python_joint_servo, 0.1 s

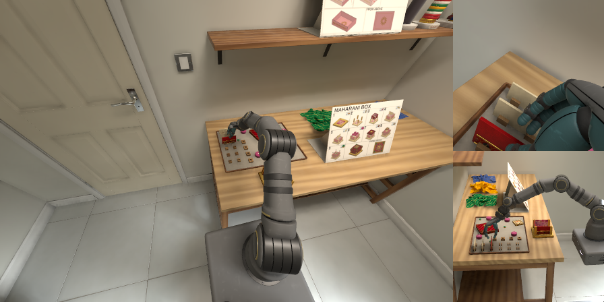R joints 18 50 10 70 32 30 -29, 665 -30 76, 1 34 -94, 100 -3 0, 23, tips 13 22 104, 18 57 106, 3 57 105. Torso joints 510. Base. Camera 17 141 681, 65 -15 -75, -23 -97 0
arm.servo_j([0.317, 0.881, 0.181, 1.220, 0.561, 0.518, -0.513])
arm.gripper.move(0.023)
arm.move_thumb(0.013, 0.022, 0.104)
arm.move_index(0.018, 0.057, 0.106)
arm.move_middle(0.003, 0.057, 0.105)
torso.move(0.510)
base.move(0.000, 0.000, 0.000)

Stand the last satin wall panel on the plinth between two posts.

arm.servo_j([0.330, 0.906, 0.203, 1.231, 0.572, 0.480, -0.547])
arm.gripper.move(0.012)
arm.move_thumb(0.013, 0.027, 0.104)
arm.move_index(0.018, 0.050, 0.106)
arm.move_middle(0.004, 0.052, 0.105)
